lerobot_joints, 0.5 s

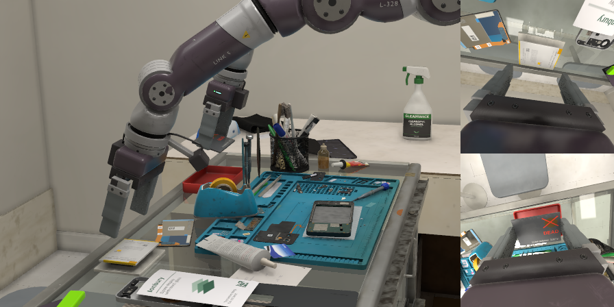R joints -17 73 14 30 -7 46 -159, 673 -20 105, 30 0 -96, 0 -100 0, 90. L joints 21 83 -3 42 11 40 -28, 667 394 78, 33 0 -94, 0 100 -1, 94. Torso joints 921. Base. Camera 121 1414 486, 33 -91 -26, -94 -33 -3
{"right_j1.pos": -17.1, "right_j2.pos": 72.9, "right_j3.pos": 14.4, "right_j4.pos": 29.8, "right_j5.pos": -7.1, "right_j6.pos": 46.4, "right_j7.pos": -158.9, "right_grip.pos": 95, "left_j1.pos": 21.1, "left_j2.pos": 83.0, "left_j3.pos": -2.8, "left_j4.pos": 42.0, "left_j5.pos": 11.0, "left_j6.pos": 40.1, "left_j7.pos": -28.3, "left_grip.pos": 100, "t1.pos": 920.6, "forward.pos": 0.0, "left.pos": 0.0, "turn_left.pos": 0.0}

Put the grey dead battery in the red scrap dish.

{"right_j1.pos": -17.1, "right_j2.pos": 74.0, "right_j3.pos": 14.0, "right_j4.pos": 29.1, "right_j5.pos": -7.0, "right_j6.pos": 46.2, "right_j7.pos": -159.1, "right_grip.pos": 86, "left_j1.pos": 20.9, "left_j2.pos": 83.4, "left_j3.pos": -2.7, "left_j4.pos": 41.8, "left_j5.pos": 10.4, "left_j6.pos": 39.4, "left_j7.pos": -27.8, "left_grip.pos": 100, "t1.pos": 920.6, "forward.pos": 0.0, "left.pos": 0.1, "turn_left.pos": 0.0}
